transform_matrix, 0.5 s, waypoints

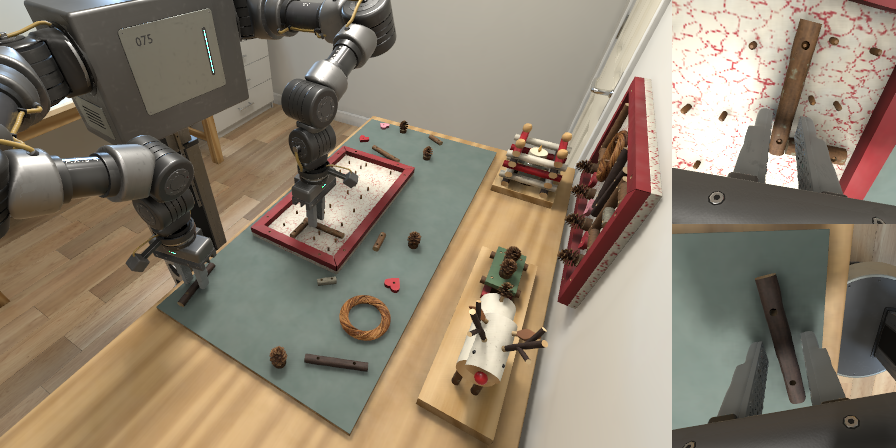R 365 -243 33, 0 0 -100, -96 -29 1, 29. L 462 40 52, 0 0 -100, 9 -100 0, 20. Base. Camera 886 -456 630, -44 59 -68, 81 59 0
right matrix: 0.287 -0.958 -0.005 0.365 -0.958 -0.287 -0.002 -0.243 0.001 0.005 -1.000 0.033; gripper: 0.029
left matrix: 0.996 0.090 -0.002 0.462 0.090 -0.996 0.000 0.040 -0.002 0.000 -1.000 0.052; gripper: 0.020
base: 0.000 0.000 0.000

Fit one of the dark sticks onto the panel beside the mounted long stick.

right matrix: 0.288 -0.958 0.000 0.364 -0.958 -0.288 -0.010 -0.242 0.009 0.003 -1.000 0.028; gripper: 0.000
left matrix: 1.000 0.013 -0.004 0.471 0.013 -1.000 -0.003 0.129 -0.005 0.003 -1.000 0.093; gripper: 0.029
